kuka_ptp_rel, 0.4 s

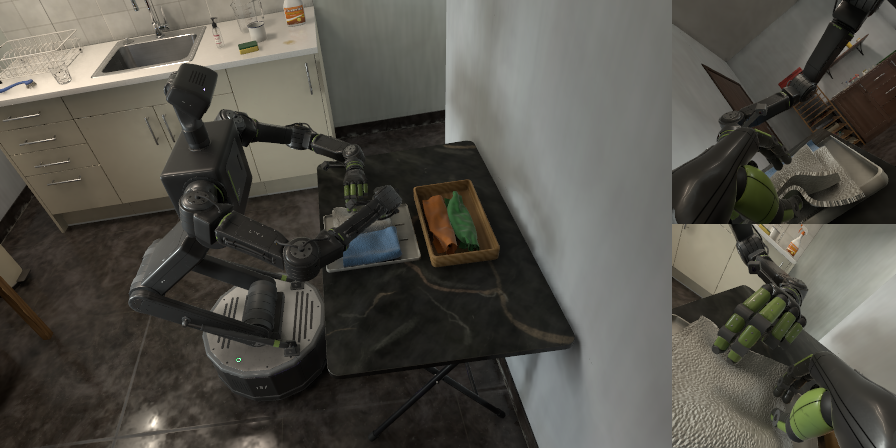R joints 74 30 -76 75 115 -60 -57, 529 -30 34, 0 21 -98, 0 98 21, 12, tips 15 34 124, 24 60 125, 6 60 125, -10 40 66, -22 39 59. L joints 46 37 -57 96 132 -45 -75, 434 -17 50, -1 -72 -69, 0 69 -72, 40, tips 15 -19 124, 24 -74 125, 6 -75 125, -10 -40 66, -21 -39 59. Torso joints 256. Base. Camera 525 -1177 1029, -10 74 -66, 99 0 -15

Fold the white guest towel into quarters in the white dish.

R: GRIP(14.9)
R: SET_thumb({thumb_x -0.9, thumb_y -0.9, thumb_z -0.5})
L: PTP_REL {A1 -1.55, A2 1.90, A3 -0.05, A4 4.22, A5 -0.97, A6 2.04, A7 1.19}
L: GRIP(39.8)
